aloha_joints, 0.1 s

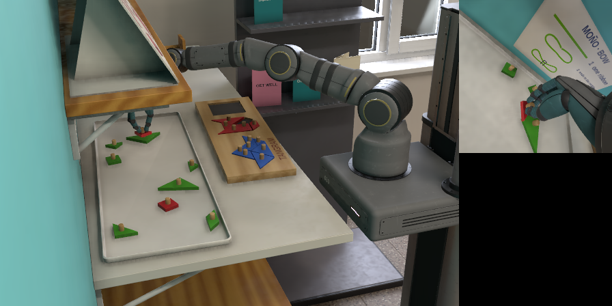R joints 49 68 18 34 3 46 -34, 579 -400 64, 0 0 -100, 97 -25 0, 6, tips 12 30 105, 21 48 105, 5 49 105. Torso joints 509. Base. Camera 740 1153 736, -23 -87 -44, -96 27 -3
[0.848, 1.189, 0.308, 0.597, 0.056, 0.803, -0.587, 0.08, 0.012, 0.030, 0.105, 0.021, 0.048, 0.105, 0.005, 0.049, 0.105, 0.509, 0.000, 0.000, 0.000]

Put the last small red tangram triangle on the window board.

[0.805, 1.003, 0.109, 0.878, 0.020, 0.621, -0.186, 0.03, 0.013, 0.032, 0.104, 0.020, 0.047, 0.105, 0.005, 0.048, 0.105, 0.509, 0.000, 0.000, 0.000]
